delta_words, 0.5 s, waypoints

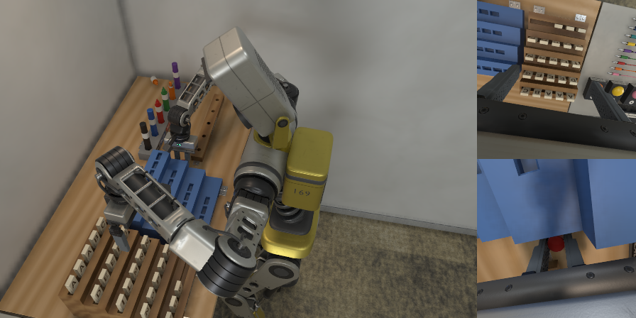R -205 1116 982, -2 99 -14, -98 0 20, 23. L -238 798 513, 0 100 0, -26 0 -97, 110. Base. Camera 1159, 0 74 67, 100 0 0

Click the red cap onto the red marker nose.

R left 61 up 108 away 128 tipaway 0 close 23 L right 0 B500500500
